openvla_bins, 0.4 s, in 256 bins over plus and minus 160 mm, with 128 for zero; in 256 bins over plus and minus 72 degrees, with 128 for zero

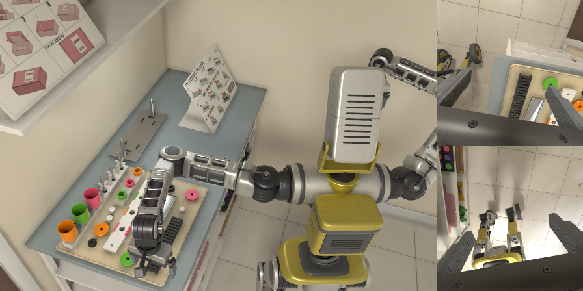R 525 -131 1344, -2 71 70, 100 0 3, 110. L -188 354 1073, -2 71 70, -94 -26 24, 110. Base. Camera 1250, 2 -72 -70

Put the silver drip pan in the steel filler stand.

128 128 128 128 128 128 255 128 128 128 128 128 128 255 195 128 128
